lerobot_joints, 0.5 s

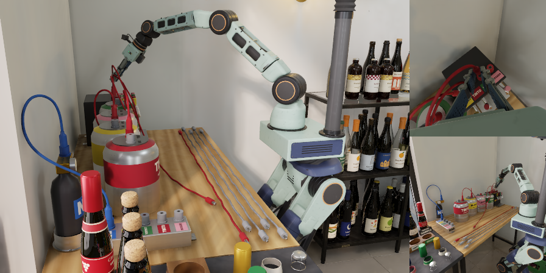R joints 41 44 -2 57 18 41 -25, 654 -504 288, 58 -29 -76, -45 -89 0, 16. Torso joints 325. Base. Camera 671 1325 551, -22 -93 -29, -97 23 0
{"j1.pos": 41.3, "j2.pos": 44.1, "j3.pos": -2.3, "j4.pos": 56.8, "j5.pos": 17.9, "j6.pos": 41.1, "j7.pos": -25.3, "grip.pos": 12, "t1.pos": 324.5, "forward.pos": 0.0, "left.pos": 0.0, "turn_left.pos": 0.0}

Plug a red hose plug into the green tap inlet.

{"j1.pos": 41.7, "j2.pos": 44.7, "j3.pos": -1.7, "j4.pos": 58.3, "j5.pos": 18.4, "j6.pos": 39.4, "j7.pos": -26.1, "grip.pos": 0, "t1.pos": 324.6, "forward.pos": -0.1, "left.pos": 0.1, "turn_left.pos": 0.0}
